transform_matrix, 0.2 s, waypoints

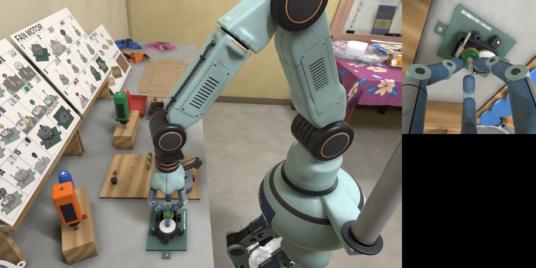R 384 86 93, -1 0 -100, 1 100 0, 19, tips 0 -18 147, 15 9 147, -15 9 146. Base. Camera 357 527 671, -9 -80 -60, -100 5 8
matrix: -1.000 0.011 -0.005 0.384 0.011 1.000 0.001 0.086 0.005 0.001 -1.000 0.093; gripper: 0.019; thumb: 0.000 -0.018 0.147; index: 0.015 0.009 0.147; middle: -0.015 0.009 0.146
base: 0.000 0.000 0.000

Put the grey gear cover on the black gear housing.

matrix: -1.000 0.029 -0.005 0.384 0.029 1.000 0.001 0.085 0.005 0.001 -1.000 0.110; gripper: 0.025; thumb: 0.000 -0.020 0.137; index: 0.019 0.011 0.134; middle: -0.019 0.011 0.133
